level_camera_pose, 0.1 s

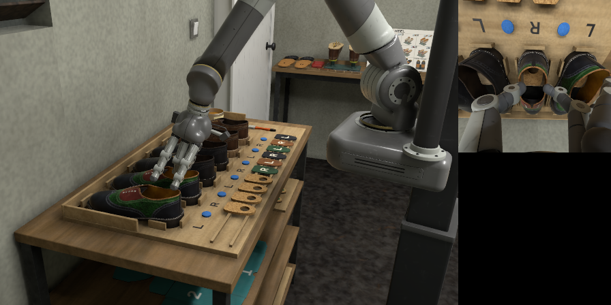R -120 521 1133, -24 97 8, -33 -1 -94, 33, tips 0 -29 176, 30 125 157, 0 27 178, -30 123 159. Base. Camera 641, 1 39 92, 100 -2 0
R470630533476597508467499406033t500500500i500500500m500500500r500500500 B500500500

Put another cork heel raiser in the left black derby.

R470628533476597508467499406034t500499500r500503497
